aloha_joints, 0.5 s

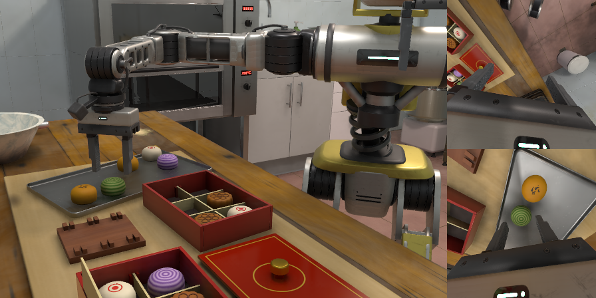R joints 84 95 -86 99 -90 88 -1, 335 -519 73, 0 0 -100, 9 -100 0, 57. L joints 125 24 -92 89 122 -102 69, 398 69 312, 0 0 -100, 0 100 0, 110. Torso joints 336. Base. Camera 1115 -53 386, -92 -27 -30, -28 96 1
[2.184, 0.410, -1.607, 1.557, 2.137, -1.779, 1.197, 1.00, 1.463, 1.649, -1.496, 1.726, -1.568, 1.538, -0.009, 0.52, 0.336, 0.000, 0.000, 0.000]

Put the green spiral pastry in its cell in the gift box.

[2.184, 0.411, -1.607, 1.557, 2.137, -1.779, 1.198, 1.00, 1.418, 1.642, -1.533, 1.722, -1.578, 1.456, -0.014, 0.52, 0.336, 0.000, 0.000, 0.000]
